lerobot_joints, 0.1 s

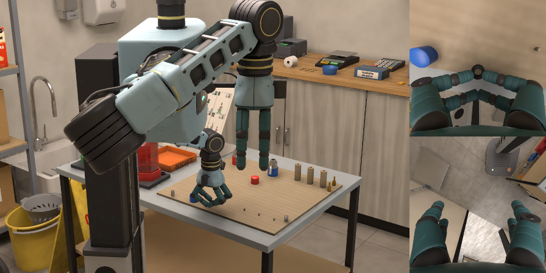R joints 107 104 -70 142 -62 115 134, 241 -341 484, 0 0 -100, 0 100 0, 112, tips 19 -66 131, 19 66 131, -19 66 131, -19 -66 131. L joints -50 -11 30 118 17 -70 124, 100 358 23, -1 0 -100, 93 -38 -1, 10, tips 18 14 108, 19 -13 108, -19 -6 109, -19 6 109. Torso joints 859. Base. Camera 256 -1290 839, -10 94 -33, 99 10 -1
{"right_j1.pos": 107.5, "right_j2.pos": 103.9, "right_j3.pos": -70.2, "right_j4.pos": 142.2, "right_j5.pos": -61.8, "right_j6.pos": 115.1, "right_j7.pos": 133.9, "right_grip.pos": 100, "right_thumb_x.pos": 18.6, "right_thumb_y.pos": -65.9, "right_thumb_z.pos": 131.1, "right_index_x.pos": 18.6, "right_index_y.pos": 65.7, "right_index_z.pos": 131.2, "right_middle_x.pos": -18.6, "right_middle_y.pos": 65.7, "right_middle_z.pos": 131.2, "right_ring_x.pos": -18.6, "right_ring_y.pos": -65.7, "right_ring_z.pos": 131.2, "left_j1.pos": -50.2, "left_j2.pos": -11.1, "left_j3.pos": 30.1, "left_j4.pos": 117.8, "left_j5.pos": 17.0, "left_j6.pos": -69.7, "left_j7.pos": 123.8, "left_grip.pos": 9, "left_thumb_x.pos": 18.4, "left_thumb_y.pos": 13.6, "left_thumb_z.pos": 108.0, "left_index_x.pos": 18.6, "left_index_y.pos": -13.1, "left_index_z.pos": 107.6, "left_middle_x.pos": -18.6, "left_middle_y.pos": -5.6, "left_middle_z.pos": 108.7, "left_ring_x.pos": -18.6, "left_ring_y.pos": 6.2, "left_ring_z.pos": 108.6, "t1.pos": 858.7, "forward.pos": 0.0, "left.pos": 0.0, "turn_left.pos": 0.0}

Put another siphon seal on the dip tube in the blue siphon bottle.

{"right_j1.pos": 107.5, "right_j2.pos": 103.8, "right_j3.pos": -70.2, "right_j4.pos": 142.1, "right_j5.pos": -61.7, "right_j6.pos": 115.2, "right_j7.pos": 134.0, "right_grip.pos": 100, "right_thumb_x.pos": 18.6, "right_thumb_y.pos": -65.8, "right_thumb_z.pos": 131.2, "right_index_x.pos": 18.6, "right_index_y.pos": 65.7, "right_index_z.pos": 131.2, "right_middle_x.pos": -18.6, "right_middle_y.pos": 65.7, "right_middle_z.pos": 131.2, "right_ring_x.pos": -18.6, "right_ring_y.pos": -65.7, "right_ring_z.pos": 131.2, "left_j1.pos": -53.3, "left_j2.pos": -9.5, "left_j3.pos": 36.1, "left_j4.pos": 121.8, "left_j5.pos": 23.9, "left_j6.pos": -73.3, "left_j7.pos": 125.1, "left_grip.pos": 6, "left_thumb_x.pos": 18.4, "left_thumb_y.pos": 12.5, "left_thumb_z.pos": 107.4, "left_index_x.pos": 18.6, "left_index_y.pos": -10.8, "left_index_z.pos": 106.5, "left_middle_x.pos": -18.6, "left_middle_y.pos": -1.4, "left_middle_z.pos": 106.0, "left_ring_x.pos": -18.6, "left_ring_y.pos": 1.8, "left_ring_z.pos": 106.0, "t1.pos": 858.2, "forward.pos": 0.0, "left.pos": 0.0, "turn_left.pos": 0.0}
